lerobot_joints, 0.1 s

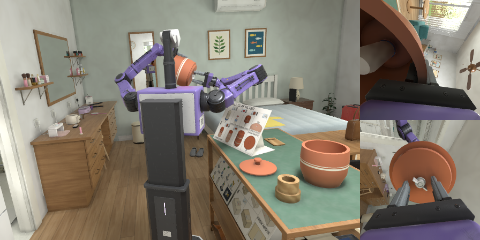R joints 132 50 47 109 74 -65 -33, 477 -37 469, -3 96 29, -28 -29 91, 55. L joints 114 42 108 87 -12 -75 -103, 468 22 596, 1 -94 -34, -1 -34 94, 14. Torso joints 821. Base. Camera -1206 -437 601, 92 29 -25, 29 -96 -6
{"right_j1.pos": 132.0, "right_j2.pos": 49.5, "right_j3.pos": 47.1, "right_j4.pos": 108.9, "right_j5.pos": 74.0, "right_j6.pos": -64.9, "right_j7.pos": -32.8, "right_grip.pos": 59, "left_j1.pos": 114.5, "left_j2.pos": 42.2, "left_j3.pos": 107.8, "left_j4.pos": 86.8, "left_j5.pos": -11.6, "left_j6.pos": -74.8, "left_j7.pos": -102.5, "left_grip.pos": 15, "t1.pos": 821.0, "forward.pos": 0.0, "left.pos": 0.0, "turn_left.pos": 0.0}

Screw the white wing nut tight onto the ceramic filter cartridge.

{"right_j1.pos": 131.0, "right_j2.pos": 50.5, "right_j3.pos": 48.4, "right_j4.pos": 109.5, "right_j5.pos": 72.7, "right_j6.pos": -63.8, "right_j7.pos": -54.9, "right_grip.pos": 59, "left_j1.pos": 114.7, "left_j2.pos": 42.4, "left_j3.pos": 108.0, "left_j4.pos": 87.1, "left_j5.pos": -11.7, "left_j6.pos": -74.7, "left_j7.pos": -102.4, "left_grip.pos": 0, "t1.pos": 822.6, "forward.pos": 0.0, "left.pos": 0.0, "turn_left.pos": 0.0}
